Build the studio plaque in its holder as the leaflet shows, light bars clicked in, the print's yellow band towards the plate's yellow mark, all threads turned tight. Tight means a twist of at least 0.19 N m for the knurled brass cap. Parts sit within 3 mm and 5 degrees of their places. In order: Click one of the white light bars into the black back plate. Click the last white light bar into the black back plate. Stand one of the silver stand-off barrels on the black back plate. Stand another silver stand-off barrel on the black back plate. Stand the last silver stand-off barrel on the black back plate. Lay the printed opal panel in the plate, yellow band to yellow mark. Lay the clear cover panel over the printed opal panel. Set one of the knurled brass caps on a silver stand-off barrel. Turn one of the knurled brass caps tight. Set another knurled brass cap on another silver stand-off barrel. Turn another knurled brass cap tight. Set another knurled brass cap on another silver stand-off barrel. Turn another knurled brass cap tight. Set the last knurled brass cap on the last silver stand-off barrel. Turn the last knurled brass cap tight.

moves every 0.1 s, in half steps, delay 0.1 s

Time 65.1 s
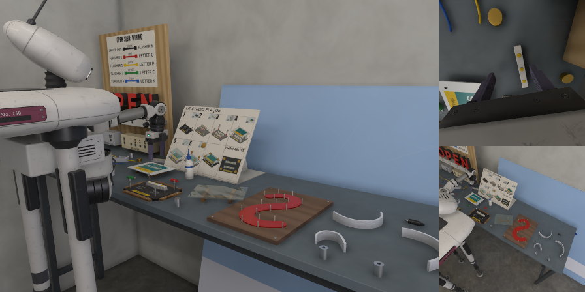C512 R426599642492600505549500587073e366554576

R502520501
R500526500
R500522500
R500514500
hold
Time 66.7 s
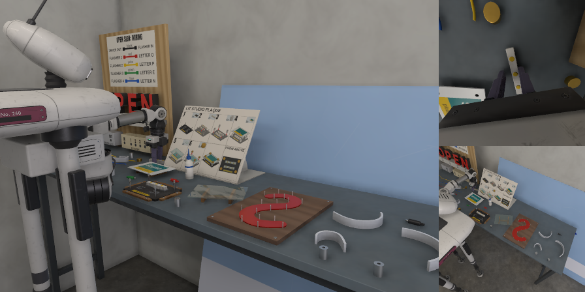C512 R426604642492600505550500587022e365556576

hold
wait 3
R499480496499500497500
R502460488496500492500
R504444468489500482500
R505446451483502474500
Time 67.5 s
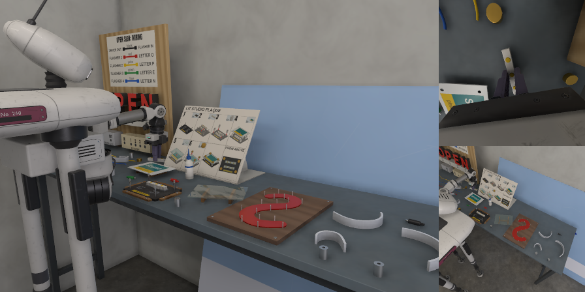C512 R426600641494600504550500587013e364554575

R500454449485504476500
R494470460492506485500
R484494472499508497500
R478508478504508508500
R482492486504508508500
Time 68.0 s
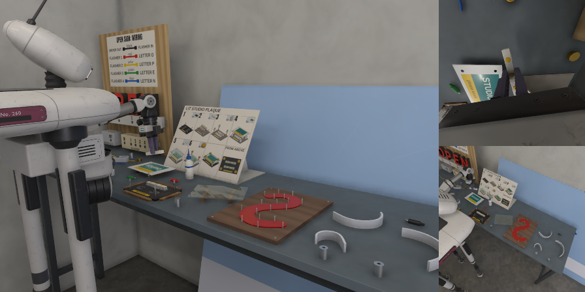C512 R425591630508600496553499585013e356554571

R495466488503510505500
R512456468502530501500
R525464443504556501500e494494494
R532480420506578502500e485506493
R538492409506590502500
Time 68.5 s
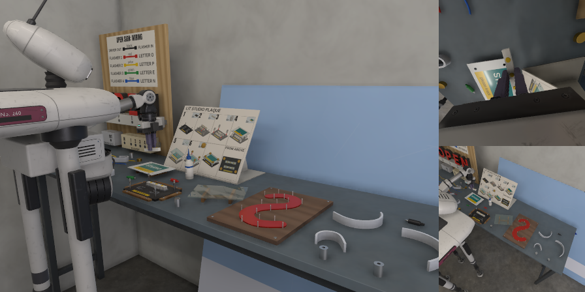C512 R425585623504600498570499571013e355551568

R542500402506596502500
R541500400504598501500
R541500400504598501500e499510504
R542500404504596501500e503492499
R539502414504586501500e506494502
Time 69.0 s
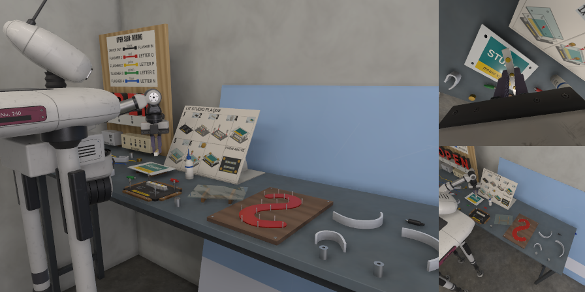C512 R435584599502600502600498496013e352553568

R532502426504572501500
R524500445503554499500
R517500461502538501500
R509500480500520500500
hold
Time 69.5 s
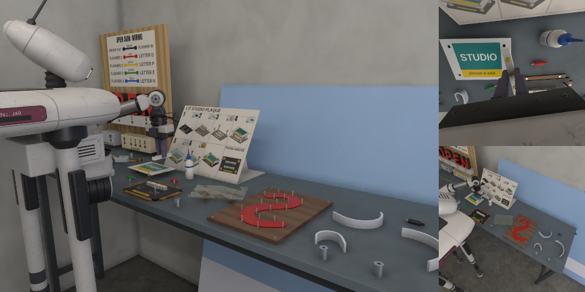C512 R442584583503600504583500444013e354554570

hold
hold
B499502504
B497509516
B494518533
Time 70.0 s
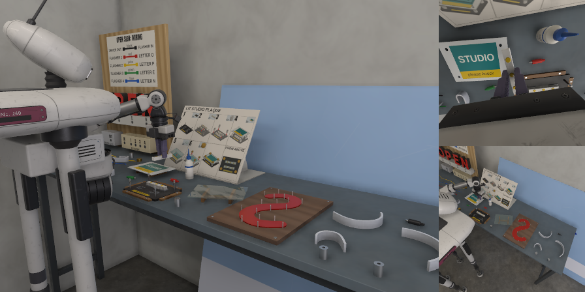C512 R442584581503600504580500440013e354554570

R497500501 B492526549
B489532561
B488535568
B487536569
B488533564
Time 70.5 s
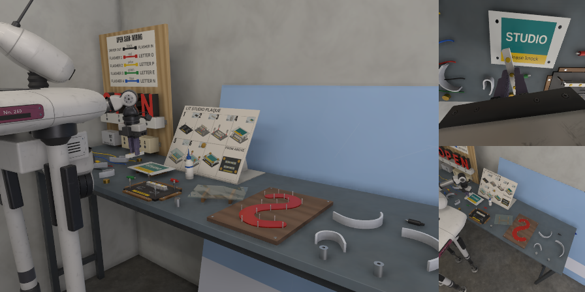C512 R412584596502600504588500452013e321554572

B490528554
B493521540
B496512523
hold
hold
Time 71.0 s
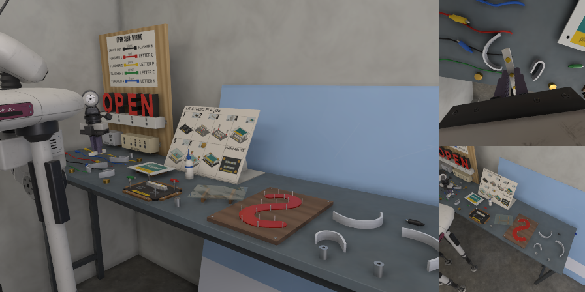C512 R367584609502600505596499471013e289554568

hold
hold
hold
R519500487500512500500
R540500473500528500500
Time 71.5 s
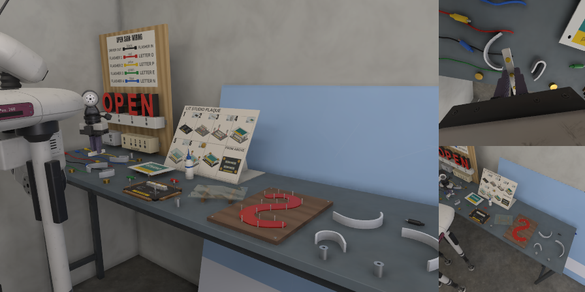C512 R368584609501600505596500471013e289554568

R567500457500544500500
R583500445501556498500
R597500435501566498500
R603500430501570498500
R605500429501572498500
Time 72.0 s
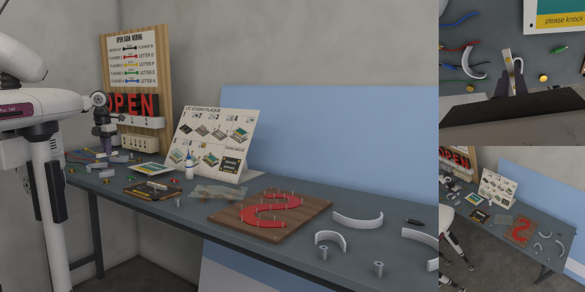C512 R385584597504600504577500436013e298554578

R605498429501572498500
R605498429501572498500
R604500427501570498500
R594500417499572496500
R581498406499572496500
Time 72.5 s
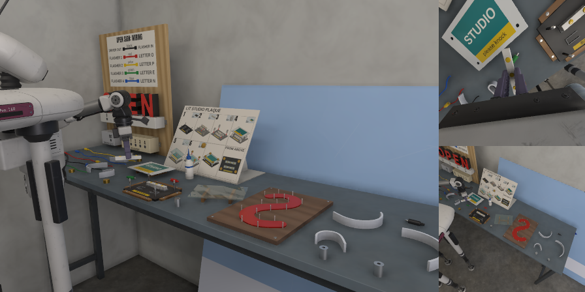C512 R411584579506600502524501403013e322552593

R566498395499572497500
R556500388498572499500e608502523
R549502383499572497500e612506518
R545504388499568497500e611502509
R538516409499554497500
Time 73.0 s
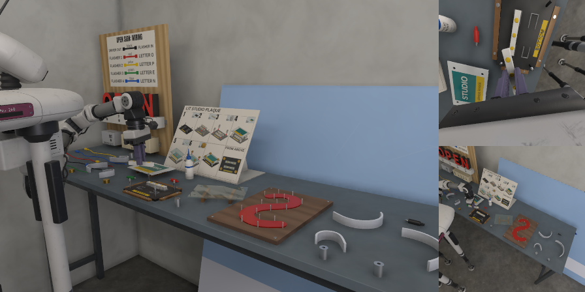C512 R428583552508600497461500408013e349551600

R528532433498540499500
R517548459498526499500
R509554478498514499500
R502554492
R500546500
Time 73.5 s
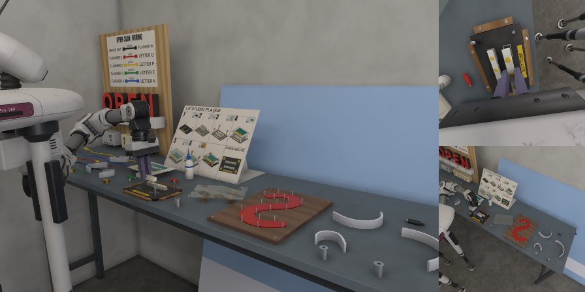C512 R434592536507600494433500425013e365554600

R500528500
R500510500
hold
hold
R503506505
R504510506
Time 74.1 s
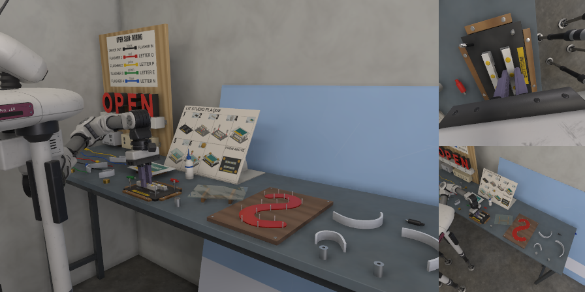C512 R434598536507600493433500426013e365557601

R503510505
hold
R500500500
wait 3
R500502500501500498500
R501504498
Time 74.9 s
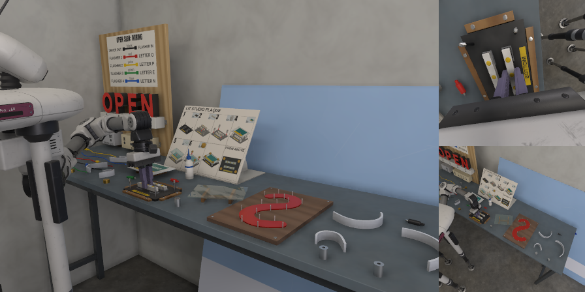C512 R435600537507600494433500425013e365558602

R499506497
R500508500
R499512502
R500514500
R500518500
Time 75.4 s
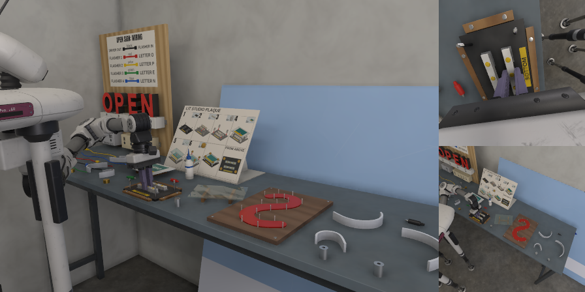C512 R435601536508599494433501426013e365558602

R500522500
R500522500
R500520500
R500512500
R500502500
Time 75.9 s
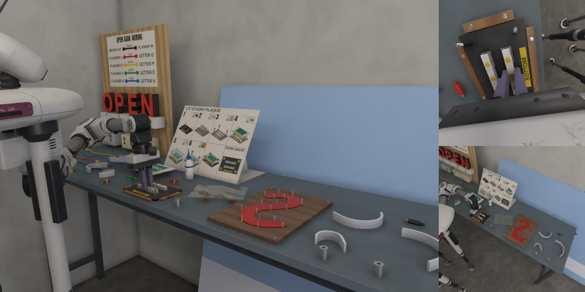C512 R435602536508599494433501425013e365559602

R500500500
hold
hold
R500500500500500500512
hold
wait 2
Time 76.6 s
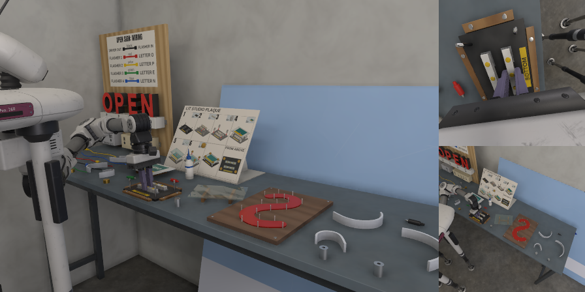C512 R435602536508599494433501425014e365558602

hold
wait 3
R500478500
R499452502500500500508
R496424507500502500500
R489416522502506501500
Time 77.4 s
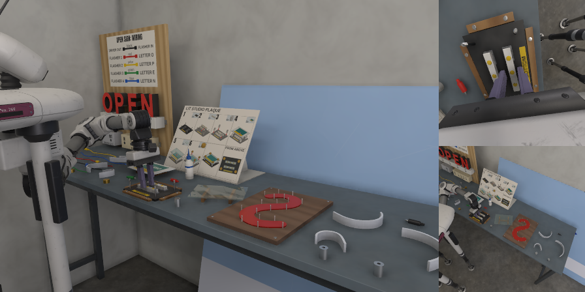C512 R435597537508599494433501425025e365556601

R473434556504514501500
R458462589504522501500e426516507
R449484612503526503500e396514504
R445494619505528504500e383498491
R444500621508528502500e383488479
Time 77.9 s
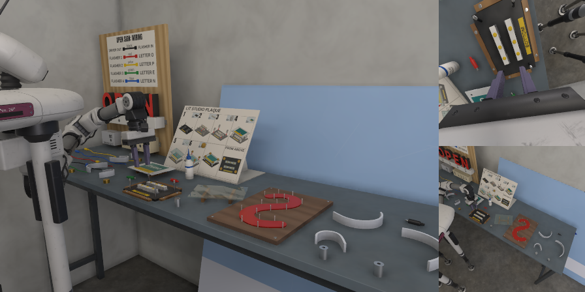C512 R429584550507600495425502433033e351556601

R441502622506528502500e390486470
R443502622506528502500e409492470
R444500621506530502500e423498473
R444500621508530502500e432490469
R444500621508528502500e445494474
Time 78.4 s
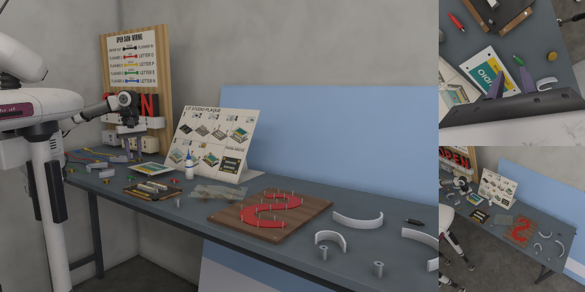C512 R414583581505600498411503454033e325554595

R444500621508528502500e458500480
R446502621506528502500e466498481
R445500623508530502500e477502488
R445500623508530502500e485506493
R445500623508528502500e490496492
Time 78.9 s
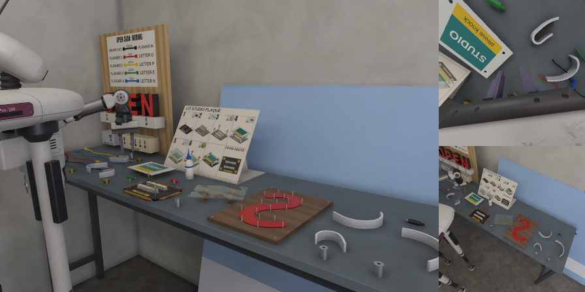C512 R400584611503600502403503477033e314554590

R446500621508528502500e497492495
R446498621508528502500e507500504
R448504622508528502500
R451520610506526502500
R462536591506522502500
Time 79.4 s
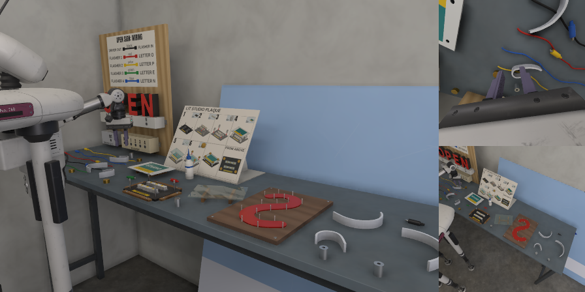C512 R385584645502600507400502505033e314555590

R478546556506514502500
R495546530
R514530528511504499500
R531514540515506499500
R538506550518512497500
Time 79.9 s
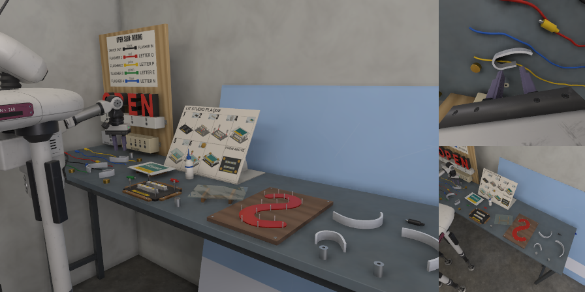C512 R379593659502600509401500516033e315561593

R536508550513518498500
R527514540500522500500
R520516528489520503500
R513512513489514501500
R505504504
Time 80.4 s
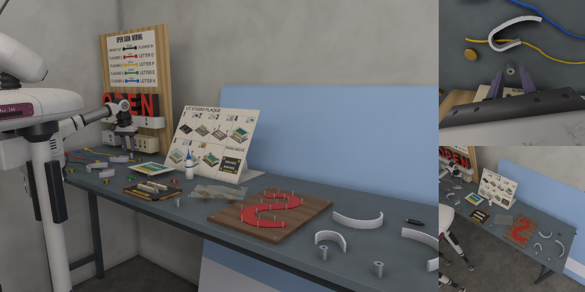C512 R388596670505599514405500531033e325562598

hold
hold
hold
hold
R503514505
R504528508
